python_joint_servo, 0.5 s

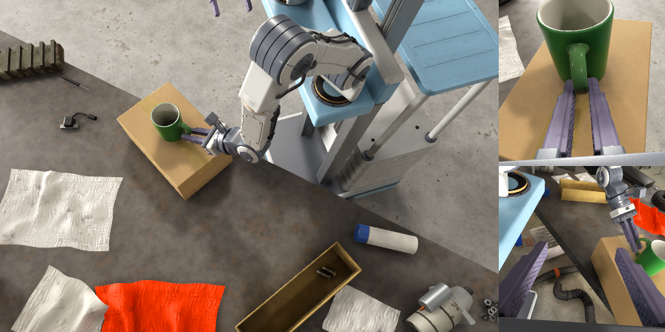R joints 23 0 144 56 81 22, 496 -60 362, 0 89 -45, 98 8 16, 80. L joints 25 39 135 108 57 5, 701 167 178, 61 -60 -52, -70 -71 -1, 14. Torso joints 909. Camera 661 649 1066, -10 -35 -93, -96 29 0
right.servo_j([0.403, 0.000, 2.517, 0.982, 1.410, 0.393])
right.gripper.move(0.080)
left.servo_j([0.436, 0.687, 2.359, 1.878, 0.995, 0.094])
left.gripper.move(0.014)
torso.move(0.909)

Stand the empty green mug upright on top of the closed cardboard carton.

left.servo_j([0.432, 0.714, 2.355, 1.896, 1.015, 0.079])
left.gripper.move(0.000)
